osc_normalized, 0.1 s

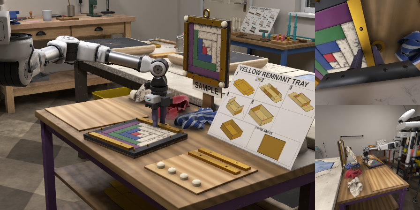R 771 198 36, 0 1 -100, 86 52 0, 30. Base. Camera 297 -1573 642, 25 93 -28, 97 -25 0

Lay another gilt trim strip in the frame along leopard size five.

[0.001, -0.003, 0.028, 0.000, 0.000, 0.000, 0.45, 0.000, 0.000, 0.000]
